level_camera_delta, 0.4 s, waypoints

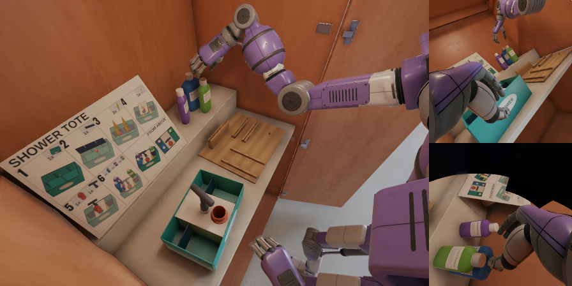R -63 370 707, -39 81 44, -76 -2 -64, 50, tips 15 14 125, 21 79 125, 4 80 125, -12 80 122. L 92 571 138, -24 81 53, 34 59 -74, 22, tips 15 -28 124, 21 -66 125, 4 -65 125, -13 -66 122. Base. Camera 697, -5 74 67, 100 7 0

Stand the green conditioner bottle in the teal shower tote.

R510516509501498498499t500500500i500499501m500499501r500500500 L500500500500500500499t500500500i500500500m500500500 B500500500
